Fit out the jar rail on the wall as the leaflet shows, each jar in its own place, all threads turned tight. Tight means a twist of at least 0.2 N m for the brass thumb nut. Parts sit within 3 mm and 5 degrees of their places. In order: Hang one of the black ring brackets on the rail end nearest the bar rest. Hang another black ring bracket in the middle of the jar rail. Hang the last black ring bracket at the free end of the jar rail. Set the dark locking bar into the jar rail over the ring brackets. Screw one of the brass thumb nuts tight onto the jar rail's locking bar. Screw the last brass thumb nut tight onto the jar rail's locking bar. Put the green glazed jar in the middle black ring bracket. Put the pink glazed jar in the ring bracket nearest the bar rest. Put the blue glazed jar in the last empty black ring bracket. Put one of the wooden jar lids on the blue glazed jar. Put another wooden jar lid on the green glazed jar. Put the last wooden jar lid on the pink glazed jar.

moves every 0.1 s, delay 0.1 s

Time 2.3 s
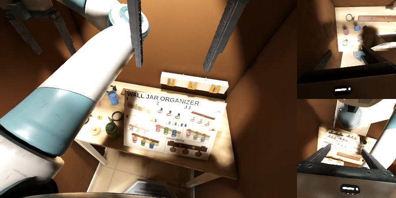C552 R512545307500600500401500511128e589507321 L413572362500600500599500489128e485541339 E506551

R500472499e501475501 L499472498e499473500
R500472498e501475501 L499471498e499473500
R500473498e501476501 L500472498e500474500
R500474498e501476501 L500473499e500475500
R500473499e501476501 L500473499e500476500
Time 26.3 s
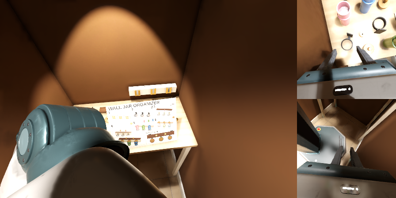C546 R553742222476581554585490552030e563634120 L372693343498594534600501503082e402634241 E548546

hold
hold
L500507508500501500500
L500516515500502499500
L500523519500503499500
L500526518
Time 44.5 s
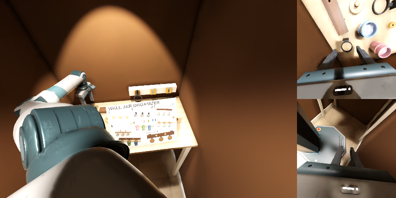C546 R553742222476581554585490552030e563634119 L386690418493600501483500401081e386604334 E548546

hold
hold
hold
hold
L499510499
L499520499
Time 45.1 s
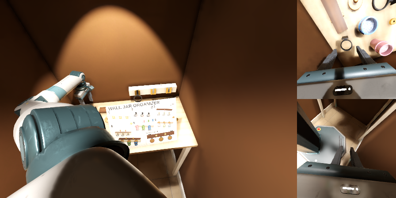C546 R553742222476581554585490552030e563634119 L384691418492600501482500402081e386604334 E548546

L498529499
L499530500501500500500
L498530500
L498528500
L498524499
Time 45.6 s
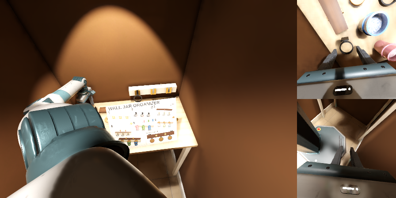C546 R553742222476581554585490552030e563634119 L383703418493600501482500402081e390609336 E548546

L499518500
L500511499
hold
L500501499
hold
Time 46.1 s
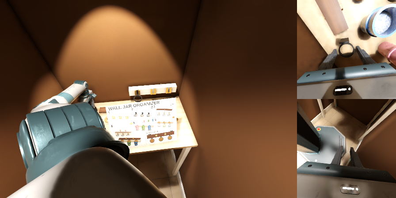C546 R553742222476581554585490552030e563634119 L383709418492600502482500402081e394612337 E548546

L500499499500500500460
L500499499500500500460
L500499499500500500460
L500499499500500500490
L500499499500500500490
L500499499500500500490
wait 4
L508485499
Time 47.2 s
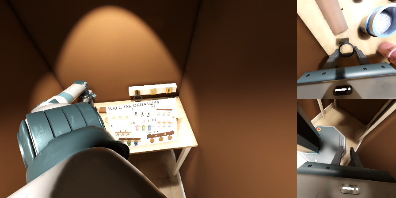C546 R553742222476581554585490552030e563634119 L383709418492600502482500402063e394612338 E548546

L518471499
L531457500500497500500
L542450498500493500500
L550448497500486500500
L554448495499481499500
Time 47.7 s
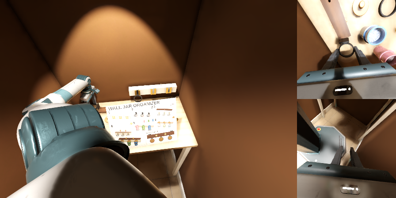C546 R553742222476581554585490552030e564634119 L393696418492600502486501401063e390609335 E548546

L556450494499476499500
L559452493499473499500
L561454494500470500500
L564457494500468500500e520509516
L566461495499467499500e522504522
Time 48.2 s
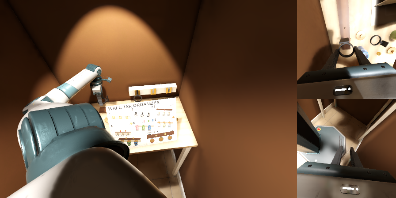C546 R553742222476581554585490552030e563634119 L415678416492600500521501402063e390607337 E548546

L569465497499466499500e519491529
L570470499499465499500e516476536
L571474501500465499500e518473538
L573479503500464499500e524473540
L574484505500465499500e530477539
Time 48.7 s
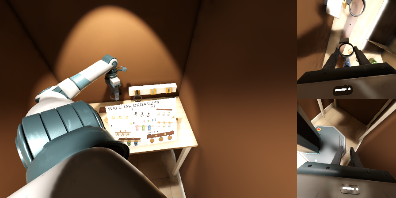C546 R553741222476581554585490552030e563634119 L443665416493600496563501422063e397603348 E548546

L572489507500465499500e536484537
L570492509500466498500e543499531
L570495511500467498500
L572497513501468499500e560521523
L574499514501469499500e564518522
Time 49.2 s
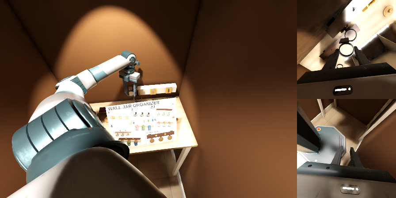C546 R553742222476581554585490552030e563634119 L471663419496600492591500460063e413600362 E548546

L575501515501470500500e568516520
L574503516501472499500e570514517
L571505516501475500500
L561506514501479500500
L549508511501484500500
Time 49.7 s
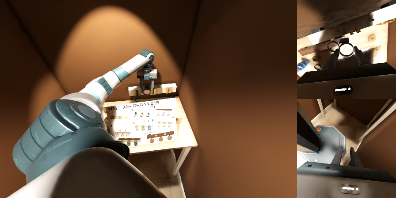C546 R553742221476581554585490552030e563634119 L500665425499600491600501498063e439607369 E548546

L532506507501489500500
hold
hold
hold
L500499499501500499500
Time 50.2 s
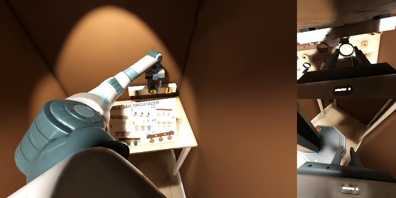C546 R552742221476581554585490552030e562634119 L510667428500600492599501511063e453609371 E548546

hold
hold
L500501498499500500500
L499503498498500501500
L500505498
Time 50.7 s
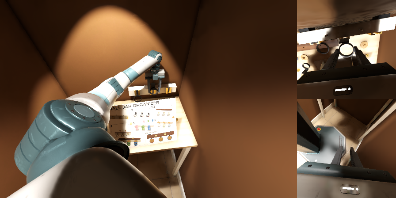C546 R552742221476581554585490552030e563634119 L510667428501600492599500511063e453609371 E548546

L499505499
hold
hold
L500499499
L501499499
hold
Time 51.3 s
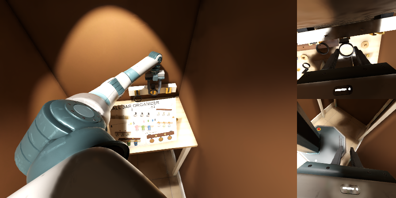C546 R553742221476581554585490552030e563634119 L510669428500600491599501511063e454609371 E548546

L500499499
L499500499
L499501499
hold
hold
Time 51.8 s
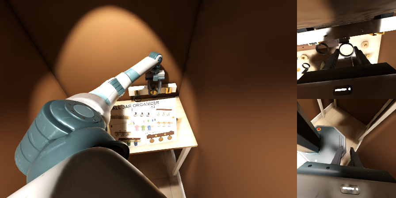C546 R552742221476581554585490552030e563634119 L510670428500600491599501511063e454609370 E548546

hold
hold
L500505499
L499511499
L499518499
L499521499
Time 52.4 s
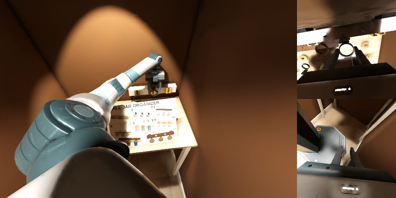C546 R552742222476581554585490552030e563634119 L510671428500600491599501510063e455610370 E548546

L500521499
L500520499
L499517499
L499513499
L499508499
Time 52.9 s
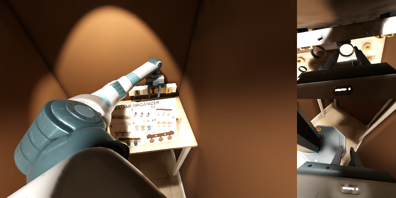C546 R552742222476581554585490552030e563634119 L510680428500600491599501511063e456613369 E548546

hold
hold
hold
L500500498499500500513
hold
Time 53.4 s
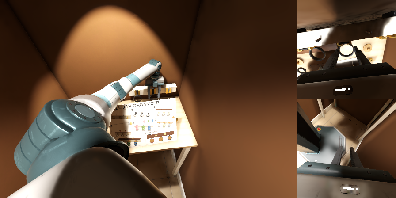C546 R553742222476581554585490552030e563634119 L510682428500600491599501511063e456613368 E548546

hold
hold
hold
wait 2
L500492500
L500484501
